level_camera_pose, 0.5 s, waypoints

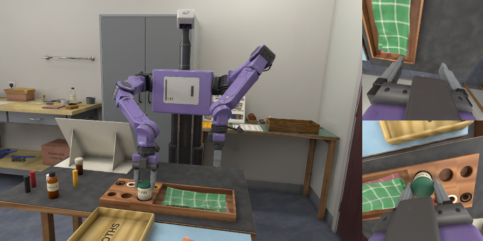R -127 451 914, -2 99 -14, -99 0 16, 53. L 168 381 1036, 0 100 1, 16 0 99, 94. Base. Camera 533, 1 20 98, 100 -3 0
R468613479498599486401500516053 L542595509500600501516500599094 B500500500

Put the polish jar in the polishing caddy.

R468619478498599487401500516043
